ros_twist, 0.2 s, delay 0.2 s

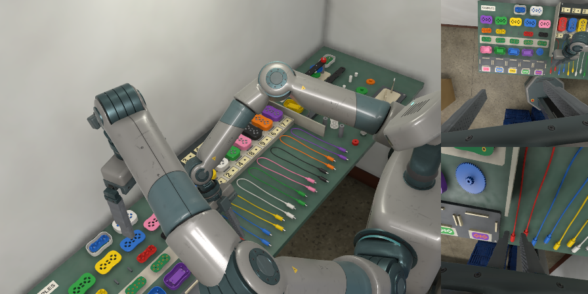R 488 96 56, -48 8 -87, -17 -99 0, 24. L 523 380 521, 0 0 -100, 0 -100 0, 128. Base. Camera 68 801 1264, 38 -60 -70, -88 -48 -7

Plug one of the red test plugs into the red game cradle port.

right_twist: {linear: {x: -0.099, y: 0.022, z: -0.054}, angular: {x: 0.11, y: 0.55, z: 0.00}}
right_gripper: {position: 0.024}
left_twist: {linear: {x: -0.002, y: 0.001, z: 0.001}, angular: {x: 0.00, y: 0.00, z: 0.00}}
left_gripper: {position: 0.128}
cmd_vel: {linear: {x: 0.000, y: 0.000}, angular: {z: 0.00}}
